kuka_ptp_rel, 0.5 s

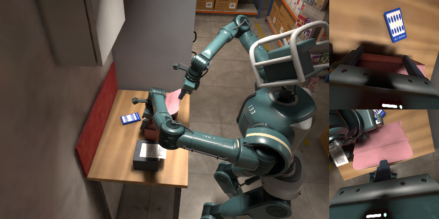R joints 128 25 -111 111 -77 68 69, 441 -49 211, 34 6 -94, 21 -98 1, 0. L joints 97 14 -106 75 -97 63 77, 597 28 71, 36 -9 -93, 19 -97 16, 110. Torso joints 339. Base. Camera 137 839 988, 29 -67 -68, -91 -41 1

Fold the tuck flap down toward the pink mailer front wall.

R: PTP_REL {A1 -0.21, A2 0.45, A3 -6.85, A4 16.62, A5 -27.87, A6 -6.86, A7 25.79}
L: PTP_REL {A1 -0.02, A2 -0.01, A3 0.01, A4 -0.08, A5 0.04, A6 -0.01, A7 -0.09}
